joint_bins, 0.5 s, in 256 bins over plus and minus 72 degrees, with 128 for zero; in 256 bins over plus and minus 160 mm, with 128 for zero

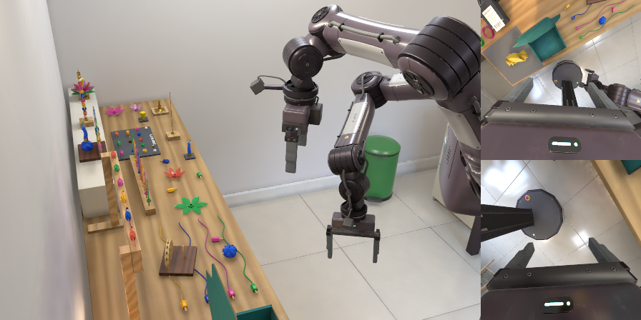R joints 69 29 -106 109 -65 -19 75, 310 -44 156, -9 12 -99, 100 2 -9, 110. L joints 149 27 -127 104 -75 48 156, 452 147 559, 0 0 -100, 0 -100 0, 110. Torso joints 923. Base. Camera 301 1080 1083, 24 -83 -50, -96 -28 0

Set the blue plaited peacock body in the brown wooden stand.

136 120 114 127 130 122 123 255 128 128 128 128 128 128 128 255 129 128 128 128
